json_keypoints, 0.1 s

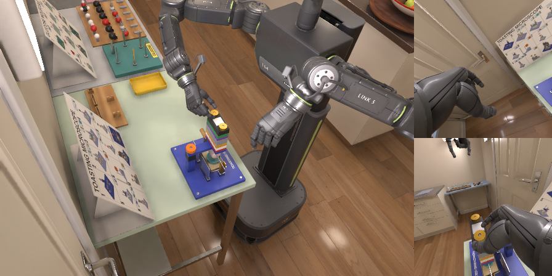R 411 5 252, -55 53 -65, 69 72 0, 22, tips 12 16 104, 12 64 105, 5 36 62, -8 34 55, -18 33 50. L 472 280 419, 0 0 -100, -100 4 0, 33, tips 13 -8 105, 12 -70 105, 5 -37 62, -9 -34 56, -18 -32 50. Base. Camera 926 606 1046, -41 -50 -76, -81 58 6
{"right": {"points": [477.1, -58.0, 329.5, 396.4, -9.8, 251.9, 425.4, 20.4, 251.9], "thumb": [12.5, 15.5, 104.3], "index": [12.4, 63.7, 105.2], "middle": [5.3, 36.3, 62.2], "ring": [-8.1, 33.6, 55.2], "little": [-17.8, 32.9, 49.9]}, "left": {"points": [471.9, 280.0, 539.5, 445.2, 280.9, 419.6, 498.1, 278.7, 419.4], "thumb": [13.0, -7.9, 104.5], "index": [12.4, -70.2, 105.3], "middle": [5.5, -36.7, 62.1], "ring": [-8.6, -33.7, 55.7], "little": [-18.2, -32.5, 49.9]}, "base": [0.0, 0.0, 0.000]}

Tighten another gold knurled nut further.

{"right": {"points": [482.3, -51.7, 328.5, 399.6, -8.4, 250.9, 422.1, 19.6, 250.9], "thumb": [13.0, 21.0, 103.8], "index": [12.9, 58.2, 104.7], "middle": [5.3, 36.7, 62.1], "ring": [-8.2, 33.6, 54.5], "little": [-17.4, 33.3, 49.0]}, "left": {"points": [471.6, 279.8, 539.7, 445.0, 280.8, 419.7, 497.6, 278.6, 419.6], "thumb": [12.9, -8.3, 104.5], "index": [12.4, -70.3, 105.3], "middle": [5.5, -36.7, 62.2], "ring": [-8.6, -33.7, 55.9], "little": [-17.4, -32.3, 49.3]}, "base": [-0.1, -0.1, 0.000]}
